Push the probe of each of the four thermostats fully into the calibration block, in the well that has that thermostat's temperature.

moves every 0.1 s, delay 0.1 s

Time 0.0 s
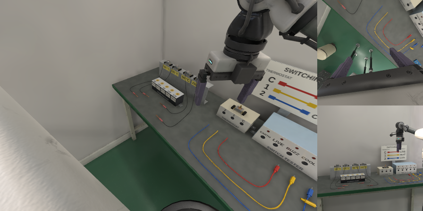C544 R539561314499600500600501507110e588538246

hold
B500502500
B501506501
B502511502
B503518503
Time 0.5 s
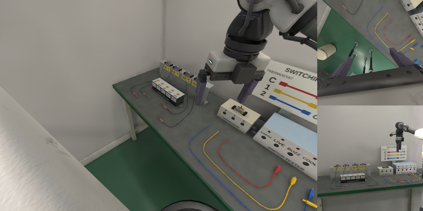C544 R539561314499600500600501507110e588538245

B504524503
B505529504
B506533505
B507537506
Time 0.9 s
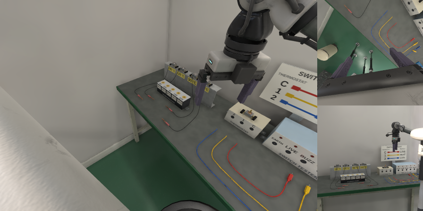C544 R539561314499600500600501507110e589538244

B507540506
B508543507
B508544507
B508545507
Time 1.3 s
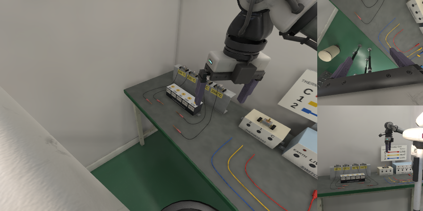C544 R539561314499600500600501507110e590538244

B507545506
B507544506
B507542506
B507539506
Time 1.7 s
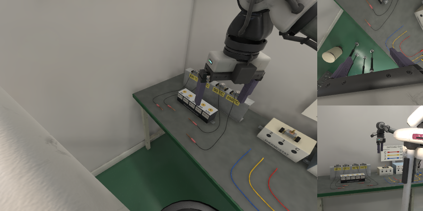C544 R539561314499600500600501507110e590538244

B507536506
B506531505
B505527504
B503521503
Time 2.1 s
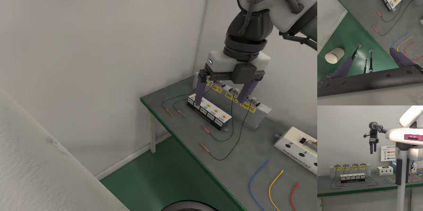C544 R539561314499600500600501507110e589538244

B502516503
B502510502
hold
hold
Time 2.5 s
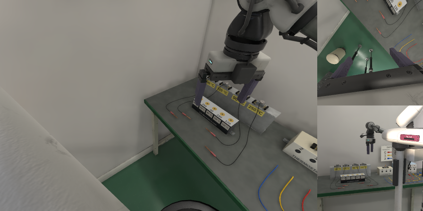C544 R539561314499600500600501507110e588538245

B500500500
B500502500
B500504500
B501505501
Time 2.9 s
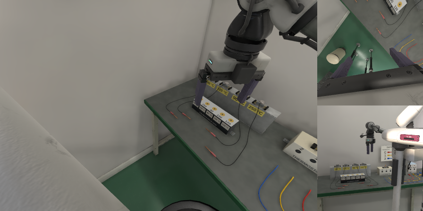C544 R539561314499600500600501507110e588538246

B501506501
B501506501
B501507501
B502508501
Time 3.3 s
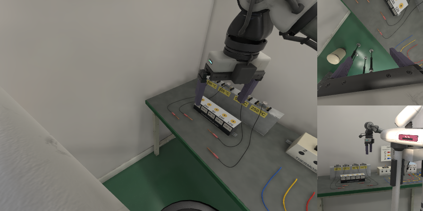C544 R539561314499600500600501507110e588538245

B502509501
B502509501
B501509502
B501510502
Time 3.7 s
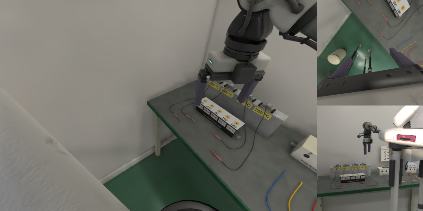C544 R539561314499600500600501507110e588538245

B502511502
B502511501
B502511502
B502511502
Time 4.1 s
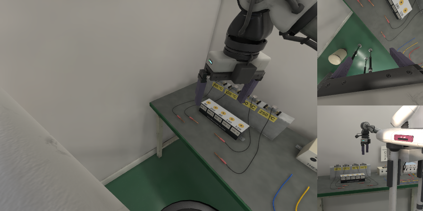C544 R539561314499600500600501507110e589538245

B502511502
B502511501
B502511501
B502511502
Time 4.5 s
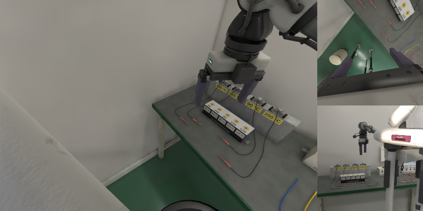C544 R539561314499600500600501507110e589538245

B502511502
B502511502
B502510501
B502510501
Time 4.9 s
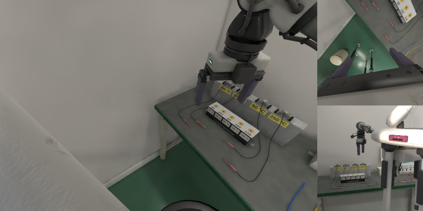C544 R539561314499600500600501507110e589538245

B502509501
B501508502
B501507502
B501507501
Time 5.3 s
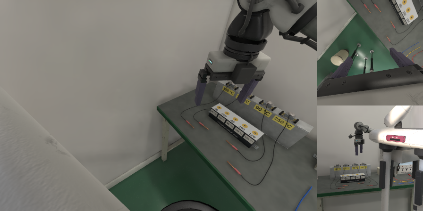C544 R539561314499600500600501507110e588538245

B501506500
B501505501
B501504501
B501503501
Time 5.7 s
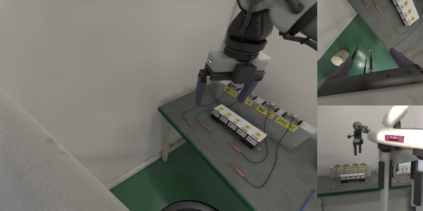C544 R539561314499600500600501507110e588538246

hold
B500501500
hold
hold
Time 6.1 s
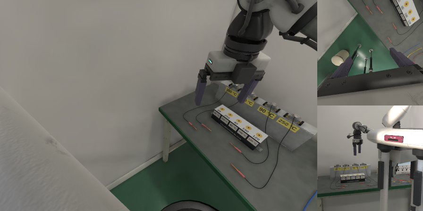C544 R539561314499600500600501507110e588538246

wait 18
R499500500500500501500
R496501500500501503500
R491502499499503505500
R486503499499504508500e500499496
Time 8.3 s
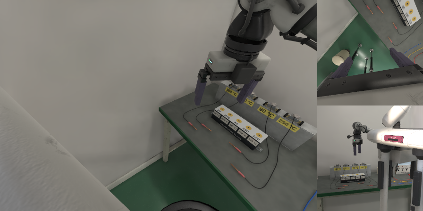C544 R539561314498600500600502506110e588538246

R481503499499506511500e500499494
R476502498498507515500e501501493
R472501498497509518500e501502494
R468498498495512521500e501502493
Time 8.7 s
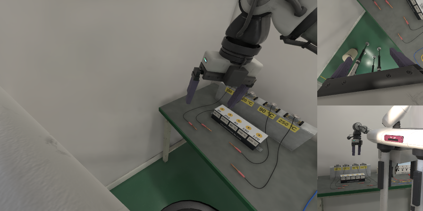C544 R531562314483599499599517498110e588538244

R464494498493515523500e501502492
R461488499492517526500e502503491
R460482501490519529500e502503489
R461475503487521532500e502504488
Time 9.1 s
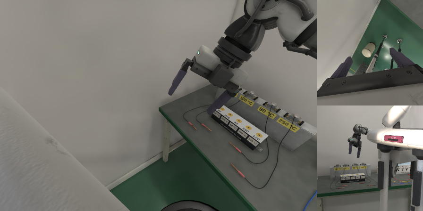C544 R517560313453588497586545477110e589539241

R464469507483524534500e501504489
R469461513480526535500e502505487
R476455519477528537500e502505486
R486451526473529539500e502505484
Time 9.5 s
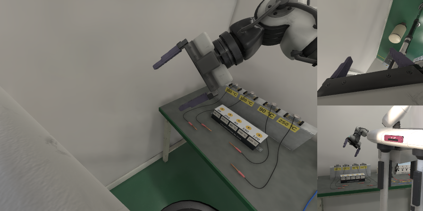C544 R503547316418558503545567441110e589540236

R499449533469530542500e501505484
R513450540466530543500e501506484
R527455545463530544500e501506484
R541464549461530546500e500506483
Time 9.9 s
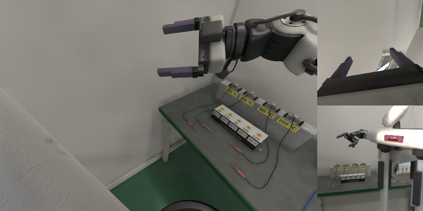C544 R501528329405512527480542411110e589541230

R555476551459529548500e500506483
R565490550458528549500e500507483
R572504546458527550500e499506484
R575519539459526550500e499506484
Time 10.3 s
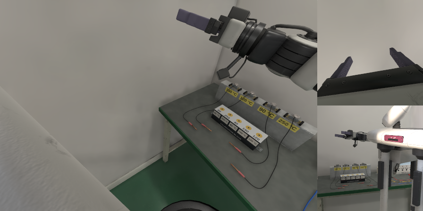C544 R522517349428481566442464427110e589543224

R574532531460525550500
R569541521461523548500
R560546510463522546500e498504487
R551543500466521542500e500507489
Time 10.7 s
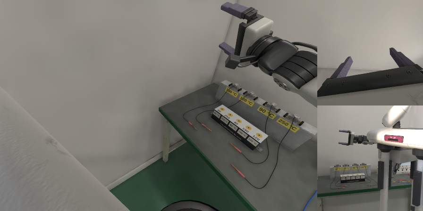C544 R551529362468491594474405482110e588544218

R543539492470518537500e503514491
R541535485473516532500e503515490
R542540478475514530500e504522488
R545551471475512531500e506532485
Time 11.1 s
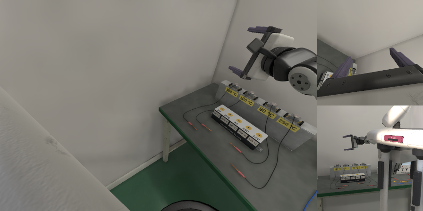C544 R570545359491523597529407524110e589548214

R545564466476510532500e505538483
R537568464478508531500e504542484
R526565465481505528500e501539483
R515558468484503526500e500537488
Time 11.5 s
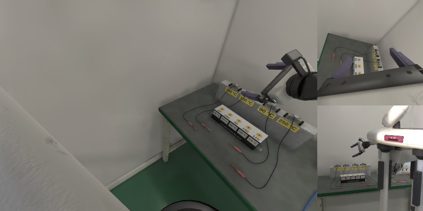C544 R587569345488549586568441543110e591563207

R507550470486501524500
R502543473488500521500
R499535477490499518500
R497527481492498515500
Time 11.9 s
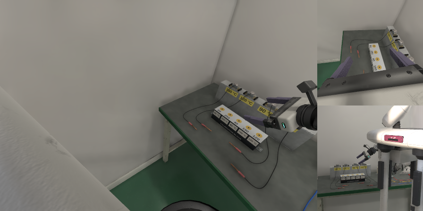C544 R591590333471558576584477549110e590578202

R496521485494498512500
R497515488496499509500
R498509492497499506500
R498504496
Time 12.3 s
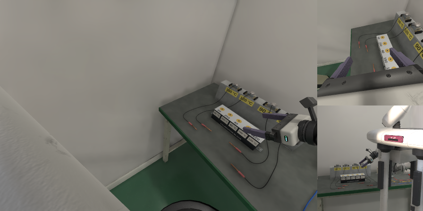C544 R589599326459558570585497552110e589585200

R499501500500500501500
hold
R500500500500500500500
hold
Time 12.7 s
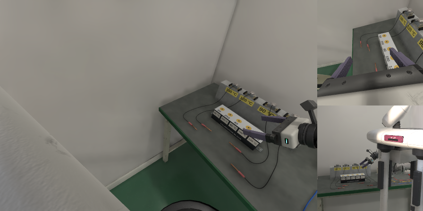C544 R589600325457557570585500553110e589586199

R500504500500500500460
R501512500500500500460
R502522499500500500460
R503533498500500500460
R503540497500501500460
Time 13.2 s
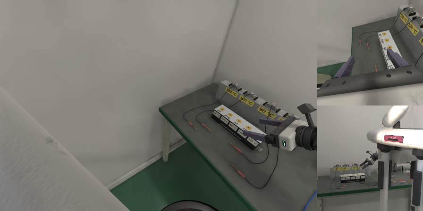C544 R589605325457557570585500553088e588589199

R503543497500501500460e494521495
R503542497500501500460e494519496
R504542497500501500466
R503538498
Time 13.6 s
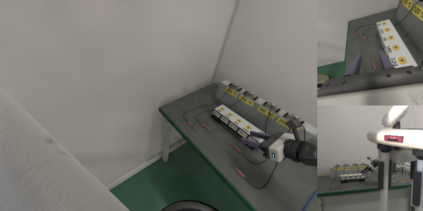C544 R591621324457557570585500552043e586597198

R502530498
R502519499
R502511499
R501506500
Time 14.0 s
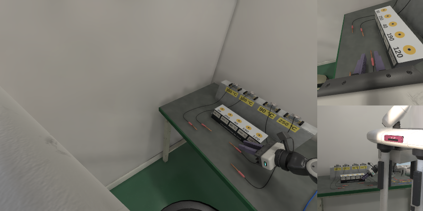C544 R591634323458557571586500551024e584605197

hold
hold
hold
R500507499
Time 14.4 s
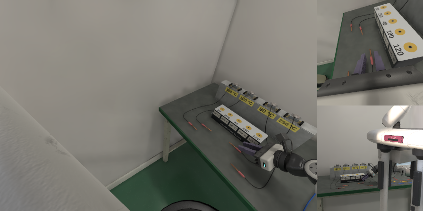C544 R592635323458557570586500551024e584606197

R499513499500499500500
R499517499
R500516499e499504501
R500514499
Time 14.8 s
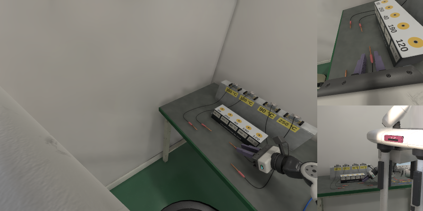C544 R591640323457557570585500552024e583608198

R500512499
R500509500
R500507500
R500508500499499499476
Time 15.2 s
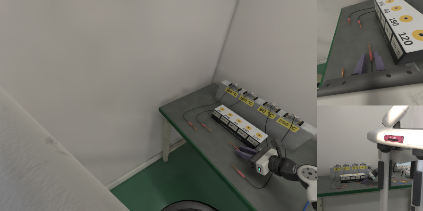C544 R592644323457556571585500552024e582610198

hold
hold
hold
hold
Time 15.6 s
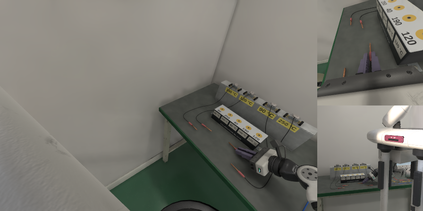C544 R591644322456556570585500553008e583610198

hold
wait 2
R500495501499499497500
R496482499499497495500
R493469498498493491500
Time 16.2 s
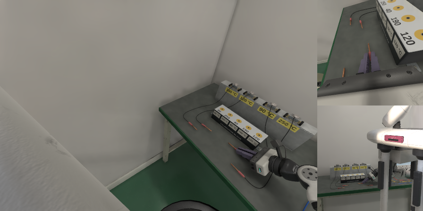C544 R591643322456557570584500554007e582609198

R494464497497490487500
R499464498497488485500e514462508
R503465500497488485500
R510466501497489484500
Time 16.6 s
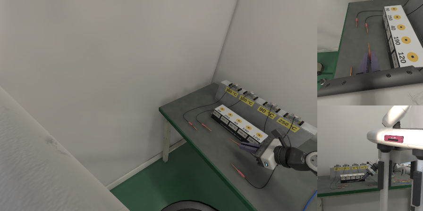C544 R589630321458566562576489564007e587597199

R515469502496489484500
R520472503496489484500
R522474505496488484500
R525476506497489484500e508469521
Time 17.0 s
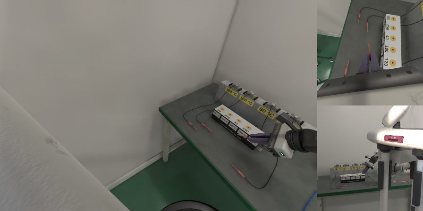C544 R594617322465578552561477576007e591584205

R526477507497489484500
R526478510497489484500
R525478513496489484500
R522480518496489484500
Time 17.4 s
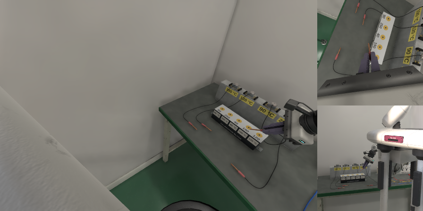C544 R605607325475587543541469586007e594572214

R519481522496489484500
R512484527497488484500e502476532
R505487531497488484500
R496492533497489484500
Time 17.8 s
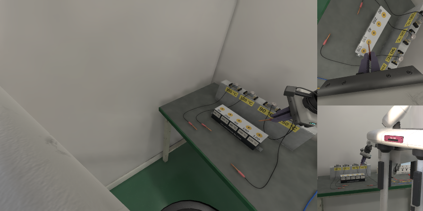C544 R612599333489593536519467592007e596563227

R490496533497489484500
R486498533497489484500
R484499532497488483500
R481502531497488484500e494484530
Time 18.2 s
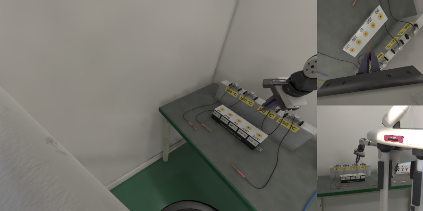C544 R609597347505595530497470595007e596556240

R480504530497489484500
R478505528497489484500
R477506528497488484500e494496531
R477508526497488484500e496505531
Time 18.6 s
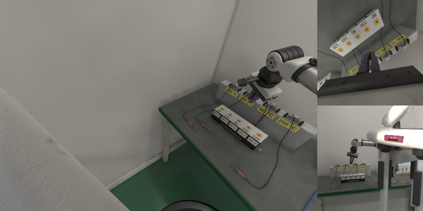C544 R602598359522594528475478594007e593551252

R476510525496489484500
R475513522497489484500
R474515519497489485500e493503526
R478517513498490487500e497512521
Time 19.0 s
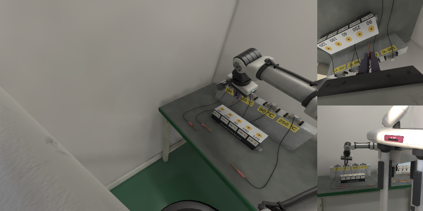C544 R592602369538588528456490589007e591551265

R484517509498493490500e499512515
R491516504499496495500
R494512501
R498508499
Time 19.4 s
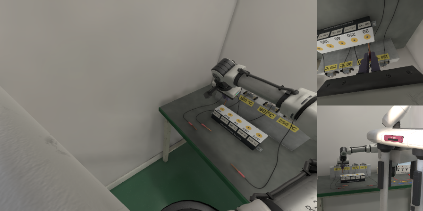C544 R585609373547583530446500584007e590555271

R499504500
R500502500
hold
hold
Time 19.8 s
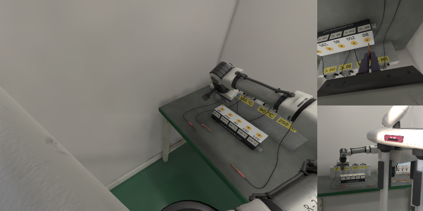C544 R585611373547583530446500584007e590556272

hold
hold
R502504499499500499500
R504508499
R503509499
